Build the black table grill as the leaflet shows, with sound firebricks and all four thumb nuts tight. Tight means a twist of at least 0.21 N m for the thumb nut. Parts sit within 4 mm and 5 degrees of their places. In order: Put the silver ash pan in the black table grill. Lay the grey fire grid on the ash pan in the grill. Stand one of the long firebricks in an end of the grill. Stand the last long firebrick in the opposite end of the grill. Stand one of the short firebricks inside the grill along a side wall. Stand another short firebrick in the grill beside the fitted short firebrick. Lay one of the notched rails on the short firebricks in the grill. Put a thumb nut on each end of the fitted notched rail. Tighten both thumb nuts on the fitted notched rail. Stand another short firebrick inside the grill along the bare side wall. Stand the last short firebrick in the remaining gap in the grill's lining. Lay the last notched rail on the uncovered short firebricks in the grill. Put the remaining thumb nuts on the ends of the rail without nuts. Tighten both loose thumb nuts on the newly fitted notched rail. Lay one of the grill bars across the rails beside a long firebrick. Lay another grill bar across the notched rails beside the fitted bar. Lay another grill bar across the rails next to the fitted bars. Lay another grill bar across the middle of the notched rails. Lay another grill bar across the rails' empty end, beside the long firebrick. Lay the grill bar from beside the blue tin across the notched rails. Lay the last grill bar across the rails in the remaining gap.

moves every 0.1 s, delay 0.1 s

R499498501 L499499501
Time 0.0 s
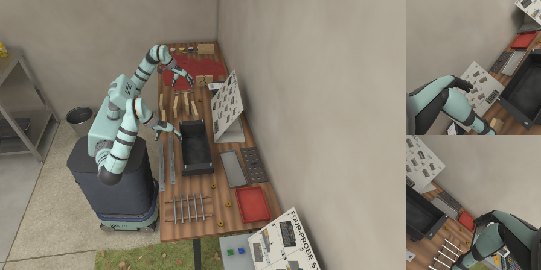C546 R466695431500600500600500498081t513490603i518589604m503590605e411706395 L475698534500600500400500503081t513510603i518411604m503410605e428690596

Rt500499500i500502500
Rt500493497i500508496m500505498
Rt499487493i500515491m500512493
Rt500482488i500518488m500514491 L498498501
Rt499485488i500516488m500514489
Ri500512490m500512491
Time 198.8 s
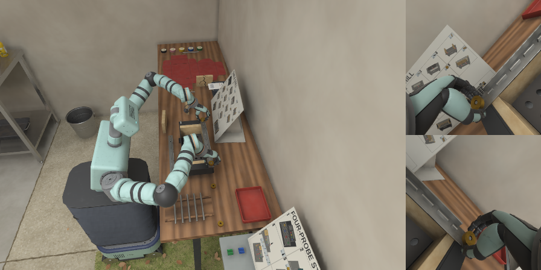C546 R513759450500600499598500521027t511519604i520559605m505559605e466716374 L502759534499600499402499479028t513480604i520440605m505439605e424719581

R499499499501445501500 L499498499501446500500
R499499500501445501500 L499498499502446500500i500499500
R500499500501452500500t501505500i500497501m501496500 L499498499502452501500t500495500i500504500m500505500
R500499501501466500500t501503500i499500501m501499500 L499498500501466501500t500496500i499502500m500502500
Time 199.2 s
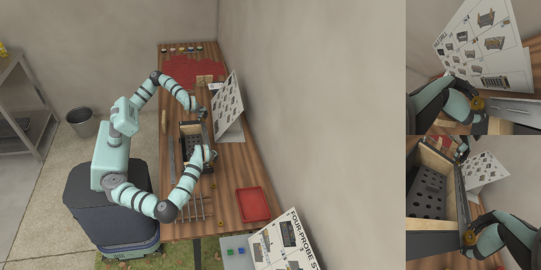C546 R513759449500600499550501586030t512518604i520560605m505560605e467729366 L502759533500600499449499414029t513482604i520440605m505439605e435708565

R498499501501481501500t501507499i499498500m500497499 L498498500501480500500t500499500i500502500
R497498501501492501500t501511497i499496498m500496498 Lt500499500i500501500m500501500
R498498501t501514496i499493498m500494497 Lt500493498i500504499m500504498
Rt501510497i500495499m500495498 Lt501487497i499506499m500507498
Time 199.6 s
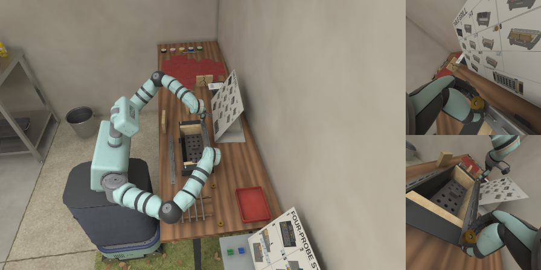C546 R513759449500600500518500598023t513523604i520559605m505558605e470733369 L502759533500600500482500402025t513480604i520442605m505442605e439702556

Rt501511497i500494499m500494498 Lt501487497i499506499
hold
Rt501511497i499494499 Lt500487497i499507498m500507498
R498497502t502512497i499494499m499494499 L498498502
Lt500486496
Rt502514496i499494498m500494498
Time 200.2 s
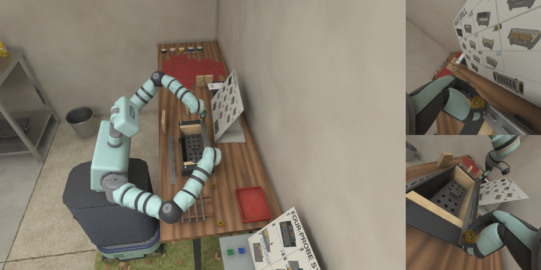C546 R513759449500600500518500598020t513524604i520557605m505556605e470733369 L502759533500600500481500402020t513478604i520445605m506445605e439702556

Rt502515496m500494498 Lt500487497i499505499
Lt500489497m499505499
R498497501500501500500i499494499 Lt500490498i500504499m500504499
R498497501500510500500 L498499501500509500500t499491498
R498498501499521499500 L498499501500521500500t499493498i500503499m500503499
R498498502499535499500 L498499501499535500500t499494499m500503499
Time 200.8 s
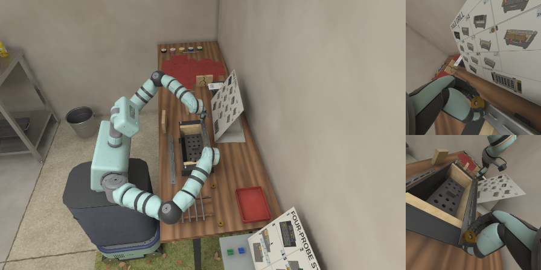C546 R513759449500600500529500596020t512524604i520557605m505556605e469733368 L502759533500600501471500404021t513478604i520445605m506444605e438703558

R498498502500546500500t502513496 L498499501499546500500t499495499i499502500m500502499
R498497502500551500500t502512497i499495499m500495499 L498499502500551500500t499494499m500503499
R499497502500552500500t503511497i500496499m500496499 L498499502500552500500t499493498i499504499
R499498501500552499500t503510497 L499499501499553500500m500504499
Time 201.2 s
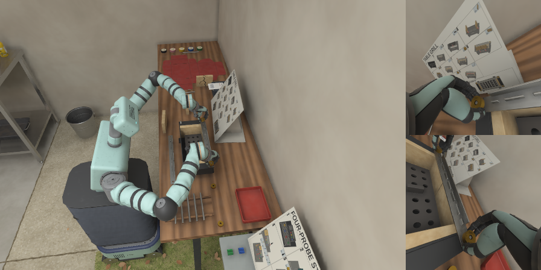C546 R513759449499600500583501555020t512523604i520557605m505556605e466724367 L502759533499600501417500444022t513478605i520443606m506444605e431713573

R499498501500553499500t503510497i500497499m500497498 L499499501499553500500t499495499i500504499
R499497501499553499500t503509498m500497499 L498499501499553500500t499494499e483516516
R500497501499553499500 L499499501499553500500t499491498i499505499m500506498
R500497501499553499500t503513496i499496499m500496498 L499499501499552499500
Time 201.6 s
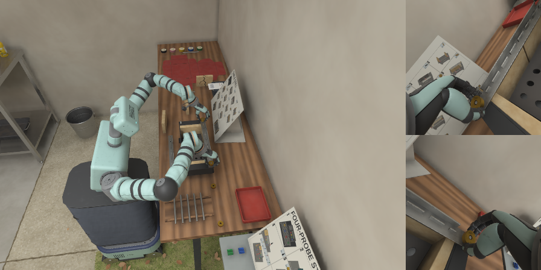C546 R513759450499600501598501479021t512522604i520557605m505556605e466711380 L501759534499600501402499521021t513477604i520443605m506443605e421722583

R500497500499552499500t503513496m500496498 L499499501499551499500t500494498i499504499m500505498
R500497500499544499500t501505499i500499500m500499500 L499499500499544500500t500498500i500502500m500502500
R500497500499532500500t500499500i500501500m500501500 L499499500499533500500t500501500i501500500m500499500
R500496499499510500500t501498500i500502500m500502500 L499498499499510500500t500502500i500499500m500499500
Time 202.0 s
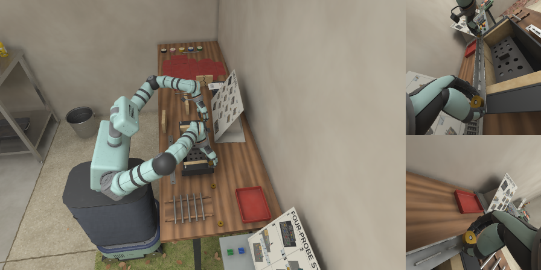C546 R513759450500600501561501421022t511522604i520557605m505556605e464700402 L501759534500600501439500579022t514477604i520442606m506443606e423728584

R500497499499486500500t501498500i500502500m500502500 L499499499500486501500t499502500i500499500m500498500
R498498498500466500500t501498500i500503500m500502500 L498498498500466501500t500503500i500498500m500498500
R498499498500452500500i500501500m500502500 L498498498500452500500t500503500i500498500m500497500
R499499498500446500500 L499498498501447499500i500498499
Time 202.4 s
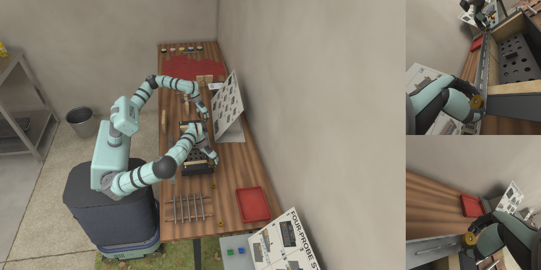C546 R513759450500600500581500442027t512519604i520559605m505559605e464700398 L501759534499600500418499558027t513480604i521440606m506440606e422727585

R499499499501446500500t500499500 L500498499500446500500e505482491
R500500499501446501500i500501500m500501500 L500498499500445500500m500500499
R500499498500445501500t501499500 L499498499501445500500t499501500
R499499498501445500500 L499498499501446499500i499501500
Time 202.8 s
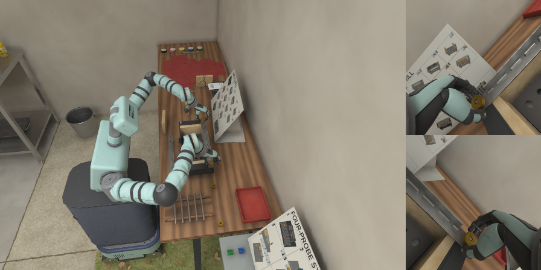C546 R513759450499600499598501521029t512519604i520560605m505560605e467714376 L501759534499600499402499479030t513481604i521439605m506438605e422720582

R499499499501445500500 L499498499501445500500m500501500
R500499499501446500500 L499498499502445500500
R500499500501447501500t500502500i500499500m500498500 L499497499502447500500t500498500i500501500m500502500
R499499500501459501500t500505500i500496500m500495500 L499497499501459501500t500495500i500504500m500505500
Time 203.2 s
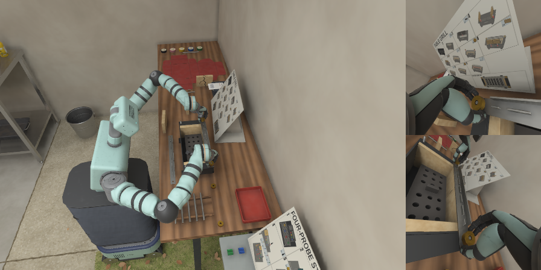C546 R513759449501600499551501586030t513518604i520560605m505560605e467727366 L502759534500600499449499414030t513482604i520440605m506439605e433709568

R499499501501475501500 L499497500501475501500
R498499501501496501500i500496500m500497500 L498498501501497500500t500499500i500504500
R498498501500516500500i500500499m500500499 L498498501501517500500t501497499i500499500m499500500
R498498501499534500500t501509498i500497500m500497499 L498499500500534500500t501491498i500501500m499502499
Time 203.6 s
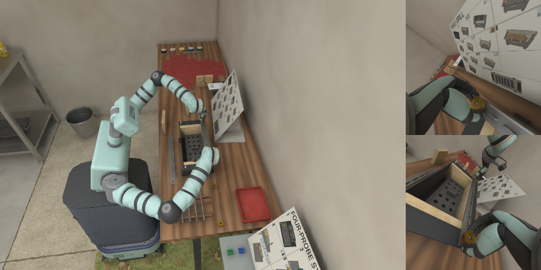C546 R513759449500600500528500596023t513521604i520558605m505557605e469732368 L502759534500600500471500404024t512480605i520443605m506444605e438703558

R498498500500547500500t502515496i499495499m500494498 L498499500500546500500t501487497i499503499m500504498
R498498501501551500500i499494499m500493498 L498499501500551500500t501487497i499505499m500505498
R499498501500552499500t503514496i499491498m500492498 L499499501499553500500t501487496i499507498m500505498
R499498501500553499500t503514496 L499499501499553500500
